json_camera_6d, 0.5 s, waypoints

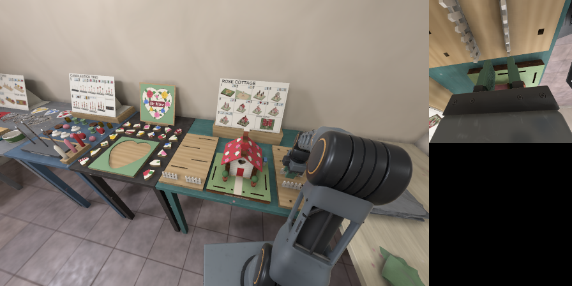R 349 139 667, 0 75 66, -21 65 -73, 26. Base. Camera 630, 0 -75 -66
{"arm": {"position": [0.349, 0.139, 0.667], "rotation": [0.978, 0.136, -0.161, -0.210, 0.648, -0.732], "gripper": 0.026}, "base": [0.000, 0.000, 0.000]}

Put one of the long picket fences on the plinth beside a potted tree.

{"arm": {"position": [0.347, 0.174, 0.678], "rotation": [0.975, 0.147, -0.166, -0.222, 0.647, -0.729], "gripper": 0.026}, "base": [0.000, 0.000, 0.000]}
